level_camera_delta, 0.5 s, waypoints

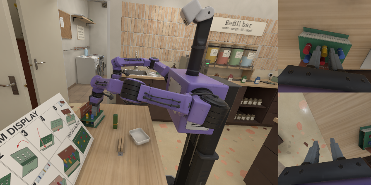R -152 357 988, 0 100 0, -15 0 -99, 34. L -250 448 743, -14 99 2, -15 0 -99, 26. Base. Camera 512, 3 36 93, 100 -9 0

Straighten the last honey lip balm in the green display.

R500499500 L502457499500500499500 B500500500
